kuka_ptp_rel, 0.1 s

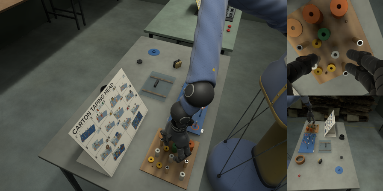R joints 118 -15 -120 88 -53 28 66, 662 319 108, -1 0 -100, -63 78 0, 56, tips 0 -47 177, 15 32 178, -15 32 178. Torso joints 648. Base. Camera 760 756 903, 5 -69 -73, -100 -8 0

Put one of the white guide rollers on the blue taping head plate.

PTP_REL {A1 -0.13, A2 -0.02, A3 -0.13, A4 0.00, A5 0.10, A6 -0.12, A7 0.01}
GRIP(36.8)
SET_thumb({thumb_x 0.0, thumb_y 3.5, thumb_z 0.0})
